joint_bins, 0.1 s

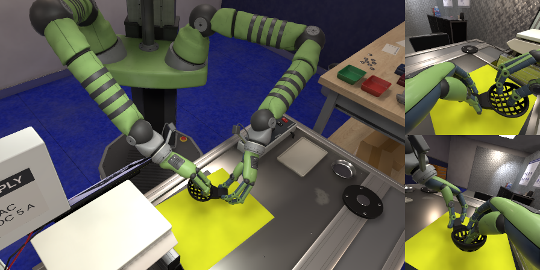R joints -14 71 15 85 -50 -15 20, 646 253 880, -1 47 -89, 66 67 34, 21, tips 15 24 146, 23 59 144, 6 61 144. L joints 74 66 64 112 -125 25 89, 641 334 859, 16 -54 -83, -96 -29 1, 29, tips 15 -18 147, 23 -60 144, 7 -64 145. Torso joints 527. Camera 1203 211 1625, -73 4 -68, -2 100 8

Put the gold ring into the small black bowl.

128 128 128 128 128 128 128 47 128 128 128 128 128 128 128 128 128 128 128 128 128 128 128 128 30 128 128 128 128 128 128 128 128 128 128
